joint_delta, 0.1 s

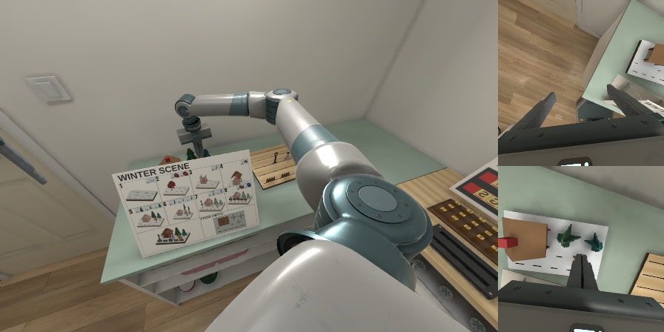R joints 84 45 -89 83 86 -86 58, 683 -345 93, 0 -1 -100, -34 -94 1, 2. L joints 104 27 -89 79 101 -99 58, 684 160 308, 0 1 -100, 9 -100 -1, 128. Torso joints 700. Base. Head -47 44. Camera 113 -61 629, 49 -53 -70, -73 -68 0

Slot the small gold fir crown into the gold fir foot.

R497499500498498503499498 B500500500 E501500
